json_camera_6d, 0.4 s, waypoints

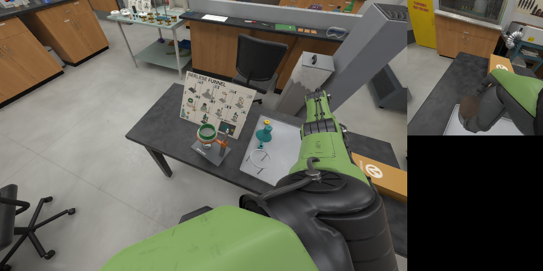R 633 -69 759, 19 29 94, 84 45 -31, 33, tips 15 13 124, 16 77 126, 6 45 63, -10 42 57. Base. Camera 715, 0 -56 -83
{"arm": {"position": [0.633, -0.069, 0.759], "rotation": [0.515, -0.842, 0.159, 0.836, 0.453, -0.310], "gripper": 0.033, "thumb": [0.015, 0.013, 0.124], "index": [0.016, 0.077, 0.126], "middle": [0.006, 0.045, 0.063], "ring": [-0.010, 0.042, 0.057]}, "base": [0.000, 0.000, 0.000]}

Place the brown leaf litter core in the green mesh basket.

{"arm": {"position": [0.633, -0.126, 0.673], "rotation": [0.514, -0.843, 0.159, 0.837, 0.453, -0.306], "gripper": 0.018, "thumb": [0.016, 0.028, 0.122], "index": [0.017, 0.062, 0.123], "middle": [0.006, 0.045, 0.063], "ring": [-0.010, 0.042, 0.056]}, "base": [0.000, 0.000, 0.000]}
